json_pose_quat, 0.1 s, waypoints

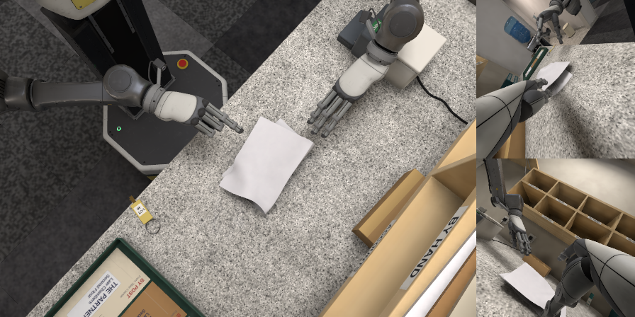R 413 -57 102, 72 20 -67, 64 19 74, 72, tips 9 -9 134, 16 112 134, 6 47 85, -11 43 72. L 591 195 58, 25 -8 -96, 18 98 -4, 39, tips 30 -105 101, 29 -155 104, 5 -165 110, -19 -156 105. Camera 623 -233 953, -15 17 -97, 75 66 -1
{"right": {"position": [0.413, -0.057, 0.102], "rotation": [0.248, 0.547, 0.731, 0.323], "gripper": 0.072, "thumb": [0.009, -0.009, 0.134], "index": [0.016, 0.112, 0.134], "middle": [0.006, 0.047, 0.085], "ring": [-0.011, 0.043, 0.072]}, "left": {"position": [0.591, 0.195, 0.058], "rotation": [0.131, 0.086, 0.987, -0.029], "gripper": 0.039, "thumb": [0.030, -0.105, 0.101], "index": [0.029, -0.155, 0.104], "middle": [0.005, -0.165, 0.110], "ring": [-0.019, -0.156, 0.105]}}

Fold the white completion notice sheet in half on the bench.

{"right": {"position": [0.414, -0.057, 0.102], "rotation": [0.246, 0.543, 0.736, 0.321], "gripper": 0.071, "thumb": [0.009, -0.007, 0.134], "index": [0.016, 0.110, 0.135], "middle": [0.006, 0.048, 0.080], "ring": [-0.011, 0.043, 0.071]}, "left": {"position": [0.591, 0.195, 0.057], "gripper": 0.038, "index": [0.029, -0.155, 0.105], "middle": [0.005, -0.165, 0.111]}}
